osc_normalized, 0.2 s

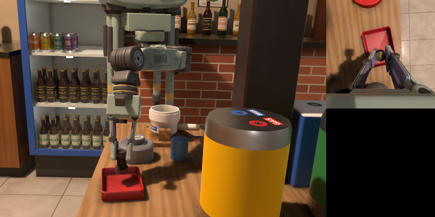R 954 -240 85, 38 -12 -92, -31 -95 0, 22. Camera 1733 -359 427, -93 27 -27, 27 96 3

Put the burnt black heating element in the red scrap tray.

[-0.011, 0.020, -0.097, 0.000, 0.000, 0.000, 0.76]
